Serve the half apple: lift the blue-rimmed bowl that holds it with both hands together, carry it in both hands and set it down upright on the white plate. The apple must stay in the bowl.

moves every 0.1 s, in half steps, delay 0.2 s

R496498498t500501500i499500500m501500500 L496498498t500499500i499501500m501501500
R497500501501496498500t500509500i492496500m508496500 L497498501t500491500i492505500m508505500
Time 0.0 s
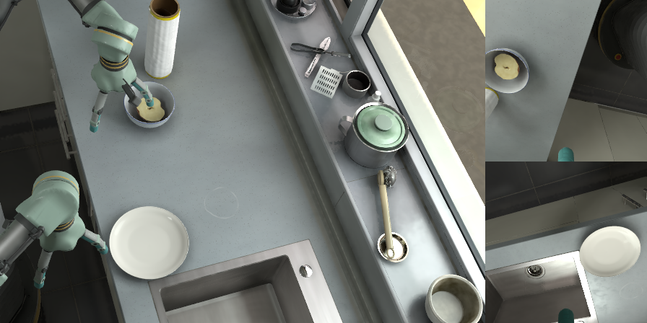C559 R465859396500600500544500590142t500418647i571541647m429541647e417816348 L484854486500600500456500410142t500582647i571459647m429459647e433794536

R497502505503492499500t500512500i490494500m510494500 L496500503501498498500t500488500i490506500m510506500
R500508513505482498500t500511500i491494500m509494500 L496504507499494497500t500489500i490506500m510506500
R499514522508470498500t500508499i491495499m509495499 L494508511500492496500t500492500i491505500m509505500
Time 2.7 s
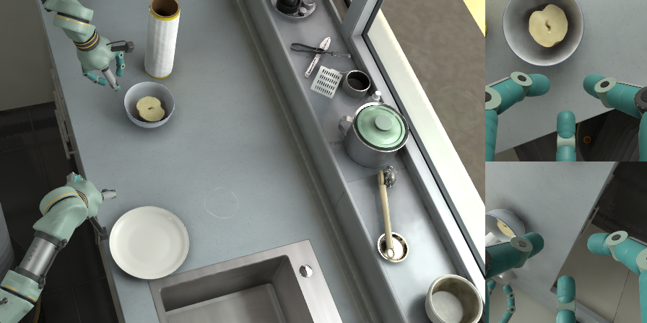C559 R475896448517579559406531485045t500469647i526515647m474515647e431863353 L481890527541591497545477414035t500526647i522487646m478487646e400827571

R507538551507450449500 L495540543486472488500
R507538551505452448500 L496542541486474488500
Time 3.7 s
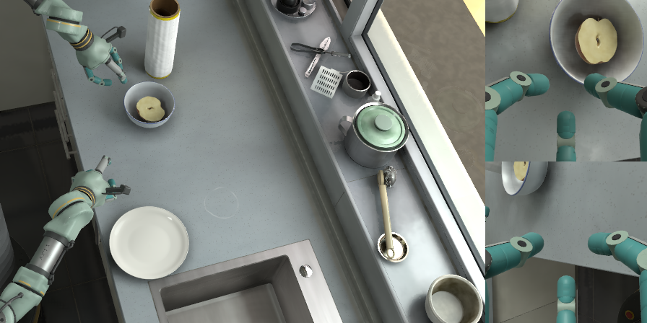C559 R480912472522559577476580445045t500469647i526515647m474515647e432883366 L482909543555584497566455440036t500527647i522487646m478487646e389840575

R505520530 L507514504498498499500
R503512520 L504510502
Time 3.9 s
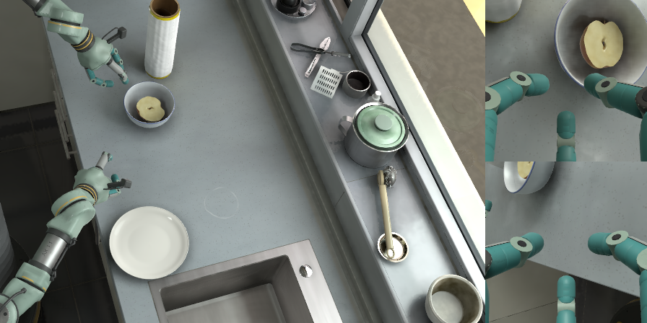C559 R481916476523558578483582445045t500469647i526515647m474515647e432885369 L483912544555583497566454441036t500527647i522487646m478487646e390842575

R501506512
R498502504500500500500
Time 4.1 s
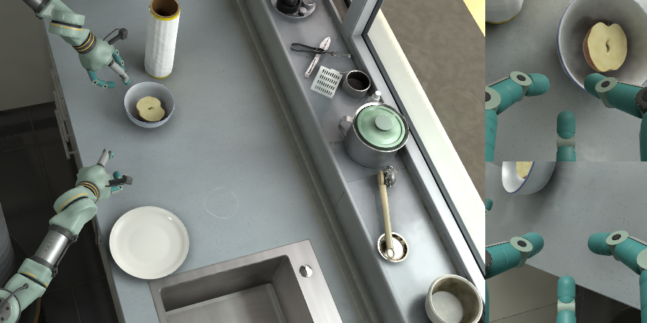C559 R482917478523558578484582445045t500469647i526515647m474515647e433886372 L484913544555583497566453442036t500527647i522487646m478487646e391842575

R497498501
hold
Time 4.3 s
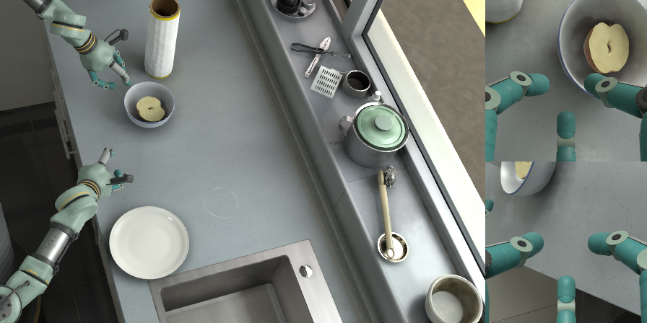C559 R482918479523558578484582445045t500469647i526515647m474515647e433887372 L484914544555583496567453442036t500527647i522487646m478487646e391843575

hold
hold
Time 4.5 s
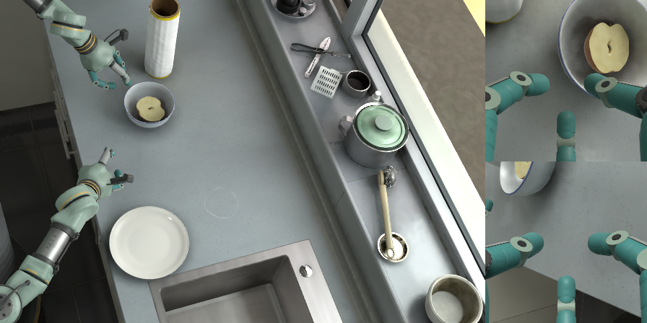C559 R482918480523558578484582445045t500469647i526515647m474515647e433887372 L484914544555583497567453442036t500527647i522487646m478487646e391843575

hold
R496494500 L496496498
R494494499 L496494498
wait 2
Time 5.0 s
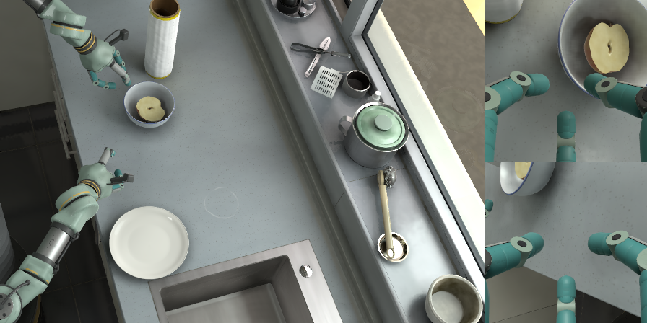C559 R482918480523558578484582445045t500469647i526515647m474515647e433886372 L484914544555583496567453442036t500527647i522487646m478487646e391842575

R496496498 L496496498
hold
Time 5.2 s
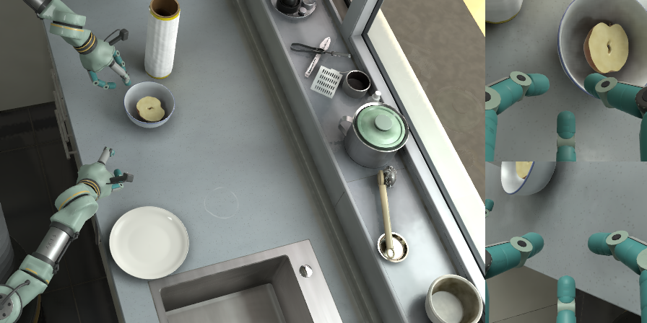C559 R481918480523558578484582445045t500469647i526515647m474515647e433886372 L484913544555583496567453442036t500527647i522487646m478487646e391842575

hold
L503504499t500499500i499500500m501500500
L507512499t500492497i491505496m509505496
L516528500501500498500t500497500i498501500m502501500
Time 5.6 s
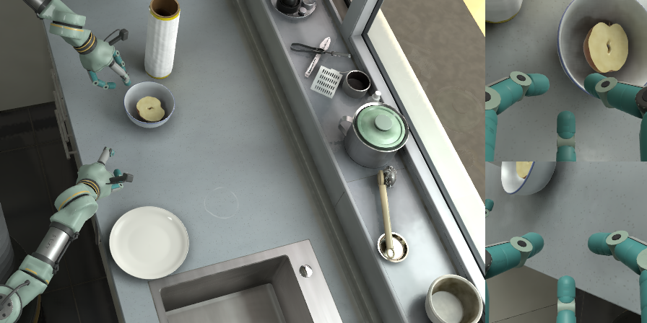C559 R481918480523558578484582445045t500469647i526515647m474515647e433886372 L484913544555583497567453442036t500527647i522487646m478487646e391842575

L523538499t500493498i492505497m508505497
L529544497t500486494i483510491m517510491
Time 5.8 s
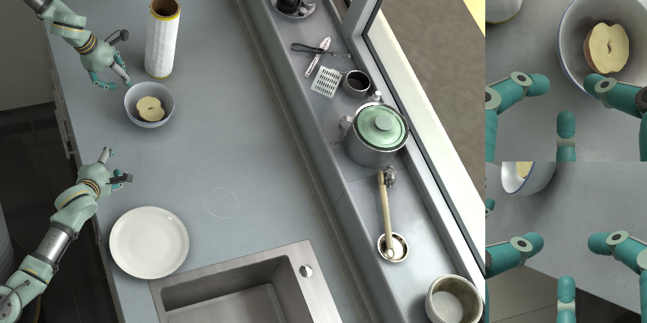C559 R481918480523558578484582445045t500469647i526515647m474515647e433886372 L485915544555583497567453442027t500522645i518489645m482489645e393844576

L529542497t500499500i499501500m501501500
L522532498t500495499i494504498m506504498
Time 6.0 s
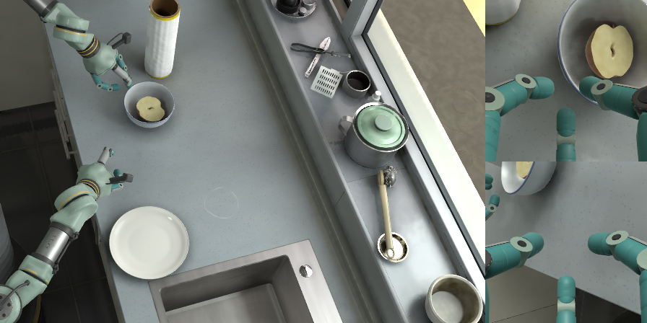C559 R481918480523558578484582445045t500469647i526515647m474515647e433886372 L488919544556583497566453442021t500520645i516491644m484491644e397846576

L512518499t500509504i506497506m494497506
L503506499i503498504m497498504
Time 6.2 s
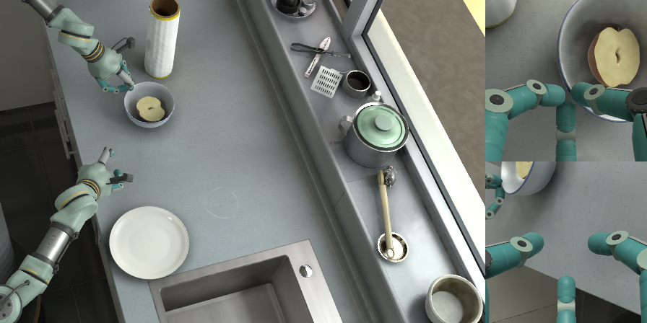C559 R481918480523558578484582445045t500469647i526515647m474515647e433886372 L490923544556583497566453442009t500515643i510494642m490494642e400848576

L498500499i502498504m498499504
Lt500502501i498501501m502501501
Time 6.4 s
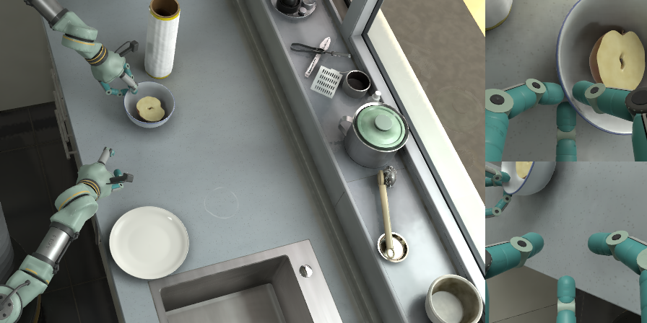C559 R481918480523558578484582445045t500469647i526515647m474515647e433886372 L492925544556583497566453442013t500518645i511494644m489494644e401848576

L498498499i496502500m504502500
Lt500501500i496503500m504502500
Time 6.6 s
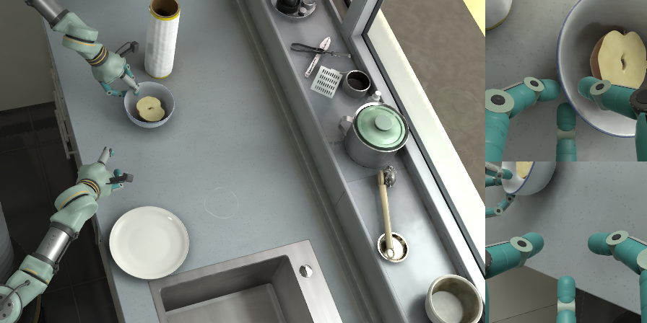C559 R481918480523558578484582445045t500469647i526515647m474515647e433886372 L492925544556583497566453442018t500522646i513492647m487493647e401848576

Li496502500m504502500
Li496502500m504503500
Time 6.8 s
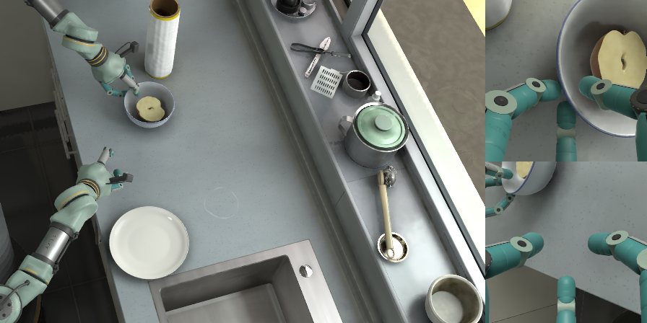C559 R481918480523558578484582445045t500469647i526515647m474515647e433886372 L492925544556583497566453442015t500522646i510494646m489494646e401848576

Li496502500m505503500
Li496503500m505503500
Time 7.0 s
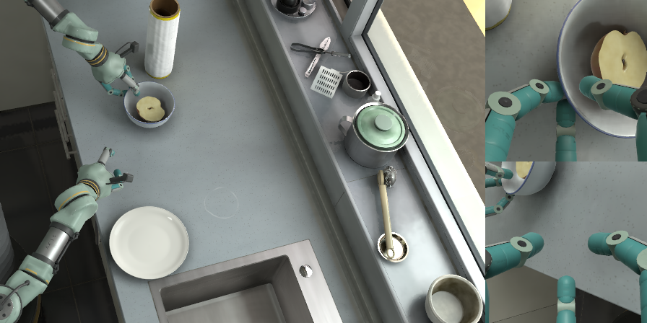C559 R481918480523558578484582445045t500469647i526515647m474515647e433886372 L492925544556583497566453442012t500523646i508495647m491494647e401848576

Lt500491497i489507493m512507492
Lt500480491i477513482m523514481
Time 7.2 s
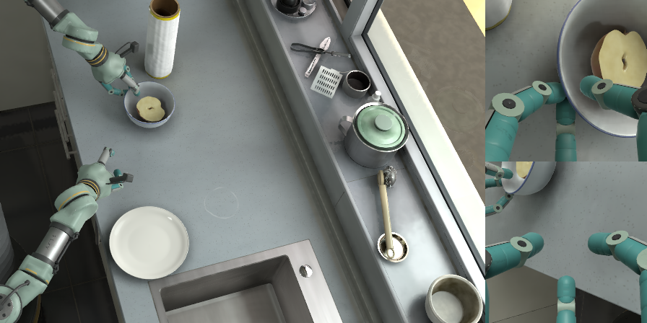C559 R481918480523558578484582445045t500469647i526515647m474515647e433886372 L492925544556583497566453442011t500523646i507496647m492495647e401848576

Lt500474486i469517471m531518470
Lt500479488i470514473m530516473
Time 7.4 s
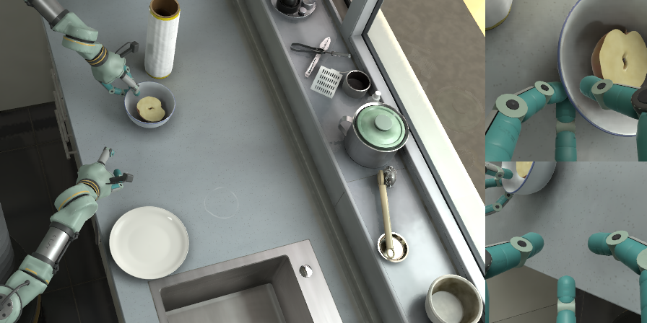C559 R481918480523558578484582445045t500469647i526515647m474515647e433886372 L492925544556583497566453442007t500521646i506498647m494497647e401848576

hold
hold
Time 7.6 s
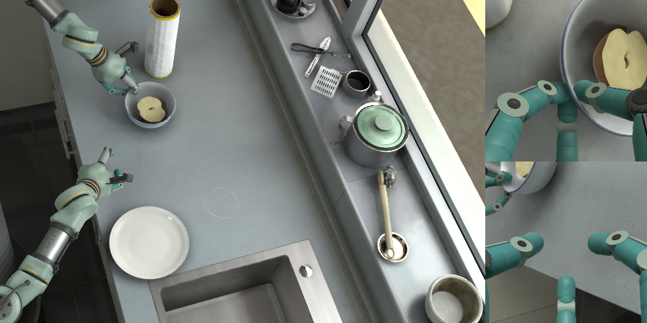C559 R481918480523558578484582445045t500469647i526515647m474515647e433886372 L492925544556583497566453442001t500515644i506500645m496499645e401848576

hold
hold
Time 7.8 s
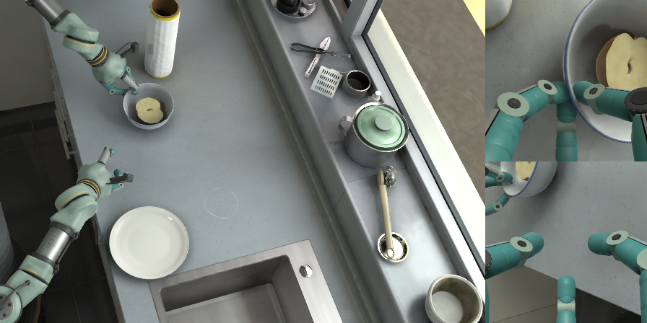C559 R481918480523558578484582445045t500469647i526515647m474515647e433886372 L492925544556583497566454442000t500515644i506501645m496498645e401848576

hold
L496494498
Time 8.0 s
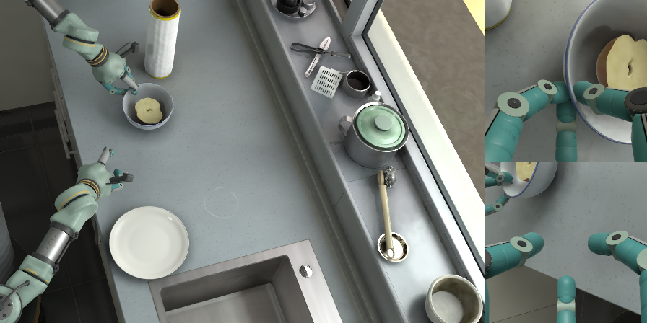C559 R481918480523558578484582445045t500469647i526515647m474515647e433886372 L492925544556583497566454441000t500514644i506501645m496498645e401848576

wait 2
L496494498498502499500
L497494496498506499500
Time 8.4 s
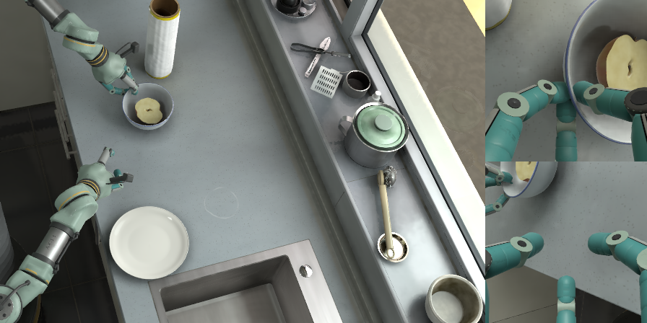C559 R481918480523558578484582445045t500469647i526515647m474515647e433886372 L492925544556583497566454441000t500515644i506501645m497498645e401848576

L497494494499512497500
L496496491499520497500
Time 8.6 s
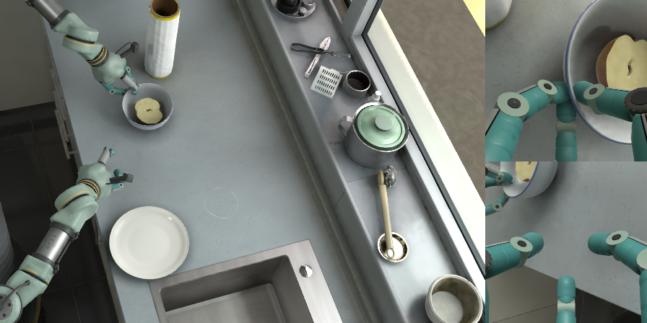C559 R481918480523558578484582445045t500469647i526515647m474515647e433886372 L492925544555583497566454441000t500515644i506501645m497498645e401848576

L493496487500526500500
L494496486500532500500
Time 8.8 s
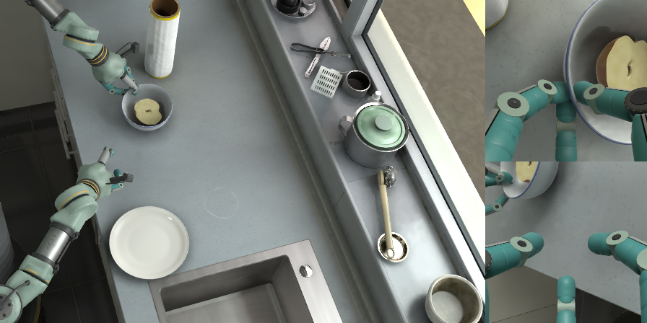C559 R481918480523558578484582445045t500469647i526515647m474515647e433886372 L492925543556583494564453439000t500515644i506501645m497498645e401848576

L494494481498538499500
L495494479498540499500e508488498
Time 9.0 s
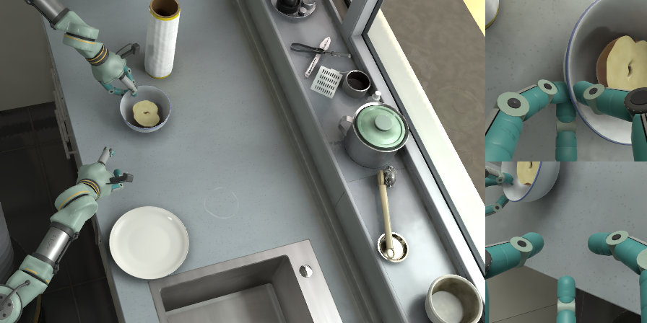C559 R481918480523558578484582445045t500469647i526515647m474515647e433886372 L491925542555583490558454433000t500514644i506501645m497498645e401846576

L496494478498540499500
L499496477499540497500
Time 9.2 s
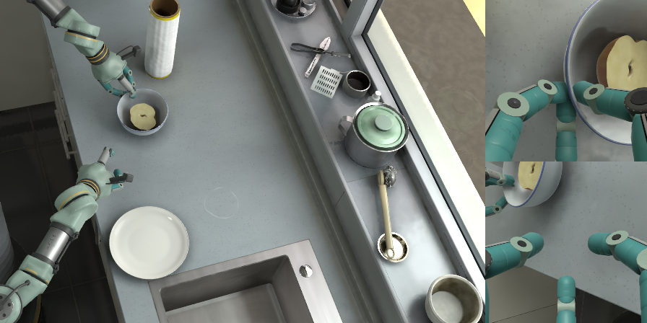C559 R481918480523558578484582445045t500469647i526515647m474515647e433886372 L491925540553583483550454427000t500514644i506501645m497498645e402844575

L501496473499542497500
L501496473498542499500
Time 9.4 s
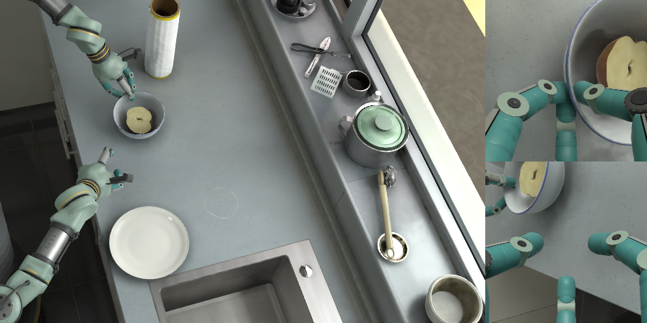C559 R481918480523558578484582445045t500469647i526515647m474515647e433886372 L491925538550583477541454422000t500514644i506501645m497498645e403844575

L500494470498542499500
L501494469498542499500
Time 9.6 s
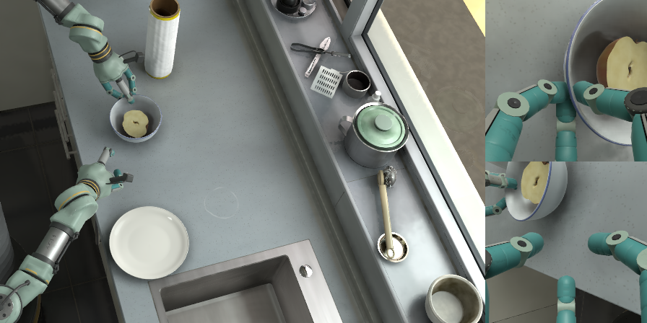C559 R481918480523558578484582445045t500469647i526515647m474515647e433886372 L491925536548583471531453417000t500514644i506501645m497498645e404844575

L500494466498542499500
L501494464498542499500
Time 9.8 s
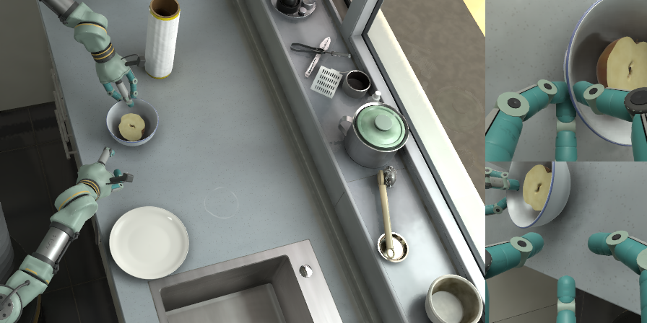C559 R481918480523558578484582445045t500469647i526515647m474515647e433886372 L491925534543583465520453414000t500514644i506501645m497498645e406846575

L501496464500540500500
L503496465500538500500
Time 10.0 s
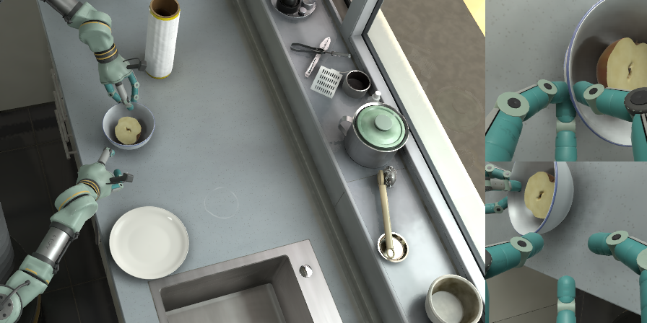C559 R481918480523558578484582445045t500469647i526515647m474515647e433886372 L492925531539583460509453412000t500514644i506501645m497498645e408847575

L503496470500532500500
L500494475498526499500
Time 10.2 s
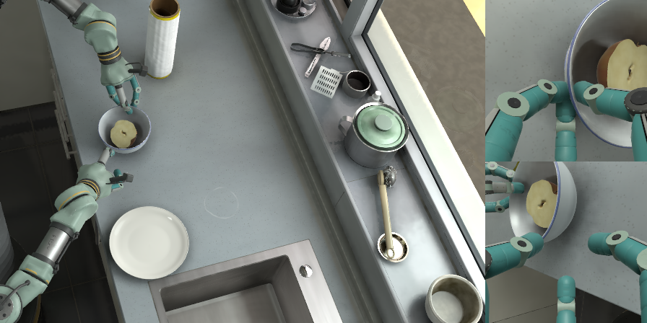C559 R481918480523558578484582445045t500469647i526515647m474515647e433886372 L492925527533583455498453412000t500514644i506501645m497498645e411849575

L499494481498520499500
L498496487498514499500
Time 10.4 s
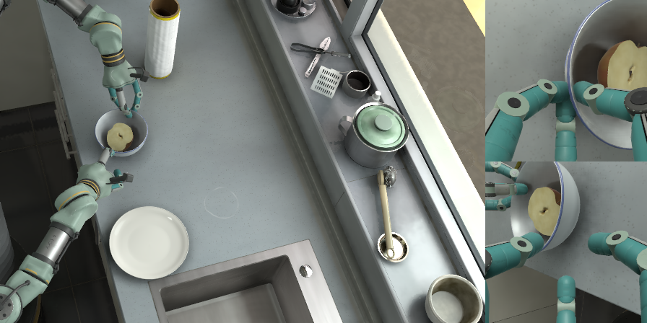C559 R481918480523558578484582445045t500469647i526515647m474515647e433886372 L492925525529583452490453412000t500514644i506501645m497498645e413850575

L498496492
hold
